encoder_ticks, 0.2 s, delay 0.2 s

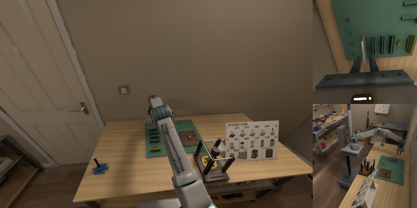R joints -15 61 -14 54 14 66 -90, 735 109 149, 0 1 -100, -100 -4 0, 23. Torso joints 600. Base. Camera 12 142 811, 83 -7 -55, -9 -100 0
1875,2744,1885,2665,2212,2798,1025,23,600,0,0,2048

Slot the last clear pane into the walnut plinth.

1875,2744,1885,2665,2212,2798,1025,0,600,0,0,2048
